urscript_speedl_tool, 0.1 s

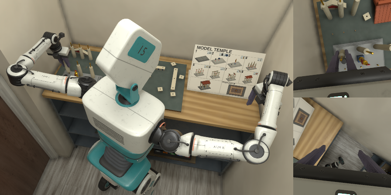R 548 911 606, 9 100 2, 26 0 -97, 128. L -504 1052 1072, 4 98 20, 98 0 -19, 22. Base. Camera 2030, 1 79 61, 100 -2 0

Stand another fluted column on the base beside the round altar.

speedl(in_tool([0.000, 0.000, 0.000, 0.00, 0.00, 0.00]), a=5) # right
rq_move(0) # right
speedl(in_tool([0.000, -0.004, 0.016, 0.00, 0.00, 0.00]), a=5) # left
rq_move(230) # left
set_base([0.000, 0.000, 0.00])
